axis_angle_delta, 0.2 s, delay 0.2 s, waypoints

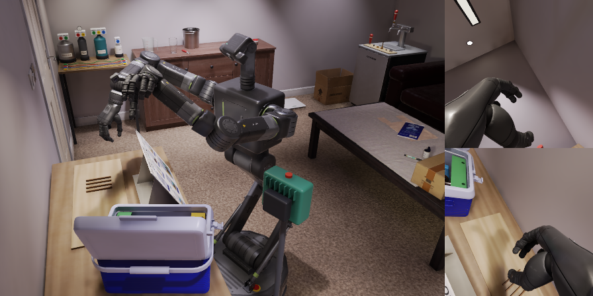R 512 -262 1107, -14 -2 -99, 98 13 -14, 28, tips 15 25 125, 24 68 125, 6 68 126, -10 40 66, -21 39 59. L 649 184 1420, 61 63 -49, -26 -42 -87, 64, tips 15 -8 124, 23 -88 126, 6 -86 126, -10 -40 66, -21 -39 60. Base. Camera 1085 1053 1817, -58 -65 -49, -75 66 0

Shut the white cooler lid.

right position: 0.0 0.0 0.0; rotation: -0.78 -0.62 -0.11 0.1; gripper: 2.8; thumb: 0.0 0.0 0.0; index: 0.0 0.0 0.0; middle: 0.0 0.0 0.0; ring: 0.0 0.0 0.0; little: 0.0 0.0 0.0
left position: 2.0 2.9 -2.8; rotation: -0.89 0.32 -0.31 14.1; gripper: 5.8; thumb: 0.1 -0.4 0.1; index: 0.0 0.3 0.0; middle: 0.0 0.1 0.0; ring: 0.0 0.0 0.0; little: 0.0 0.0 0.0
base: 0.0 0.0 0.0
